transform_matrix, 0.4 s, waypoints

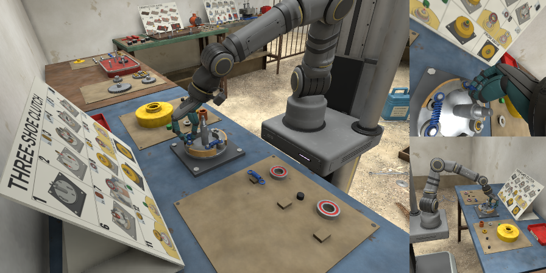R 514 -16 55, -8 3 -100, 88 -48 -8, 7, tips 12 30 104, 20 49 105, 5 49 105. Base. Camera 731 495 405, -39 -75 -54, -86 51 -8
matrix: 0.476 0.876 -0.078 0.514 0.879 -0.475 0.034 -0.016 -0.007 -0.084 -0.996 0.055; gripper: 0.007; thumb: 0.012 0.030 0.104; index: 0.020 0.049 0.105; middle: 0.005 0.049 0.105
base: 0.000 0.000 0.000

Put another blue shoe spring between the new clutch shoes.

matrix: 0.476 0.876 -0.078 0.513 0.879 -0.475 0.034 -0.015 -0.007 -0.084 -0.996 0.054; gripper: 0.006; thumb: 0.013 0.029 0.104; index: 0.020 0.050 0.105; middle: 0.005 0.050 0.105
